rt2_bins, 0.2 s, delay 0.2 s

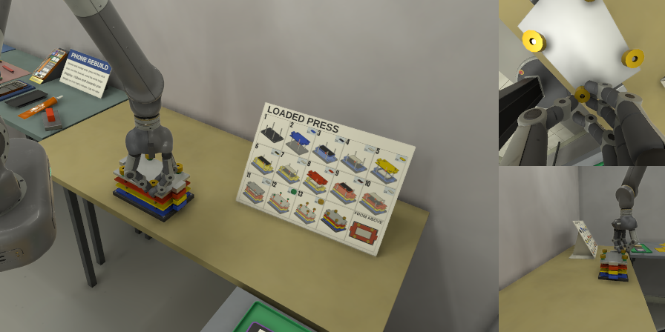R 386 217 116, 0 -5 -100, 99 -14 1, 11, tips 0 -18 174, 30 13 178, 0 16 178, -30 -6 172. Base. Camera 231 -630 794, 37 72 -58, 91 -41 7

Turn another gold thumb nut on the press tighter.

0 125 131 128 128 128 47 255 128 128 128 128 128 128 128 127 127 128 128 128 128 128 128
